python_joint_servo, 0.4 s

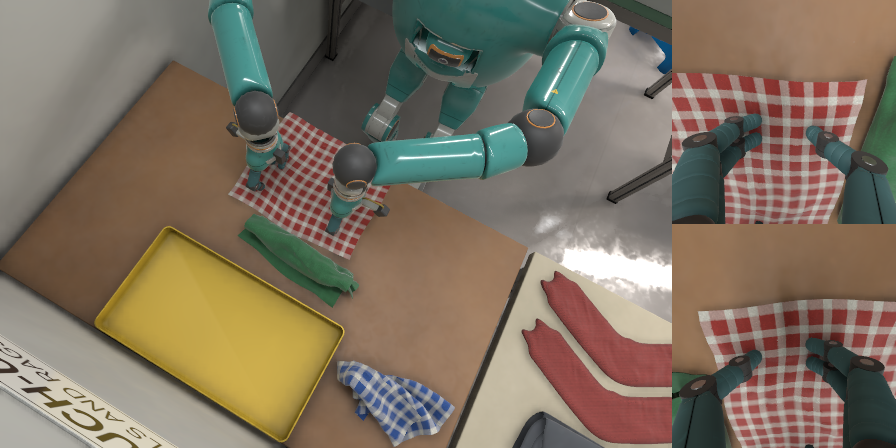R joints 120 61 -79 80 98 -89 -134, 608 -195 817, -1 0 -100, -100 0 1, 48, tips 0 -33 145, 12 32 147, -12 32 146. L joints 131 32 -91 61 -74 85 56, 608 -7 817, 0 1 -100, 100 0 0, 48, tips 0 33 145, 12 -32 147, -12 -32 147. Torso joints 311. Base. Camera 911 82 1669, -31 -10 -95, -49 87 7
right.servo_j([2.088, 1.065, -1.384, 1.402, 1.711, -1.556, -2.338])
right.gripper.move(0.048)
right.move_thumb(0.000, -0.033, 0.145)
right.move_index(0.012, 0.032, 0.147)
right.move_middle(-0.012, 0.032, 0.146)
left.servo_j([2.290, 0.558, -1.581, 1.070, -1.292, 1.478, 0.975])
left.gripper.move(0.048)
left.move_thumb(0.000, 0.033, 0.145)
left.move_index(0.012, -0.032, 0.147)
left.move_middle(-0.012, -0.032, 0.147)
torso.move(0.311)
base.move(0.000, 0.000, 0.000)

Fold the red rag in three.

right.servo_j([2.081, 1.064, -1.386, 1.404, 1.706, -1.547, -2.336])
left.servo_j([2.282, 0.543, -1.583, 1.042, -1.291, 1.484, 0.960])
left.gripper.move(0.047)
left.move_index(0.012, -0.031, 0.147)
left.move_middle(-0.012, -0.031, 0.147)
